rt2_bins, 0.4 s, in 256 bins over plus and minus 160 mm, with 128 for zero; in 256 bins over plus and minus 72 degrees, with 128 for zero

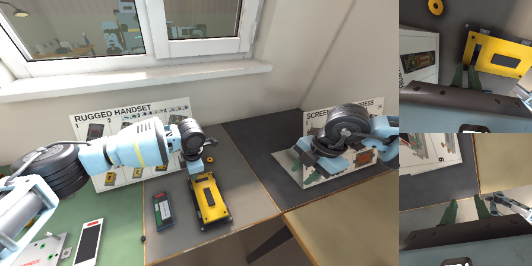R 429 -346 135, 1 0 -100, -97 -26 -1, 40. L 494 4 58, 0 -1 -100, -97 -25 0, 13. Base. Head -3 41. Camera 190 -4 536, 75 -4 -66, -5 -100 0

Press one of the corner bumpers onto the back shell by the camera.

0 128 128 128 128 128 128 163 128 128 122 128 128 128 255 128 128 128 128 128
